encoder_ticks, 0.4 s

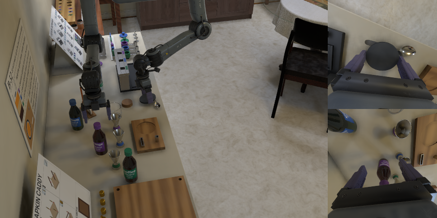R joints 7 1 3 93 1 -99 -4, 470 -274 155, 0 0 -100, 0 100 0, 94. L joints 6 14 -75 90 -18 -82 13, 186 -10 22, 10 11 -99, 98 17 12, 89. Torso joints 757. Base. Camera 1823 -205 1251, -77 13 -62, 19 98 -3
2122,2054,2087,3103,2059,918,1998,94,2116,2210,1197,3073,1840,1112,2194,89,757,0,0,2048

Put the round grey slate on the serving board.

2123,2054,2087,3103,2059,918,1998,94,2109,2213,1211,3096,1831,1093,2186,70,757,0,0,2048
